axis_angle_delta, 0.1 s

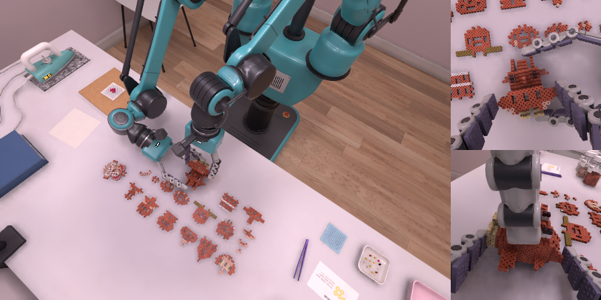R 650 27 29, -9 92 -37, 99 10 0, 89. L 637 43 87, 26 4 -96, 10 -99 -1, 74. Camera 784 190 651, -38 -19 -91, -58 81 7

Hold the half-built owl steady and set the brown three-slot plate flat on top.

right position: 0.0 0.0 -0.1; rotation: -0.59 -0.72 0.37 0.2; gripper: 8.5
left position: 0.3 0.0 -0.3; rotation: -0.06 1.00 0.00 5.6; gripper: 6.6
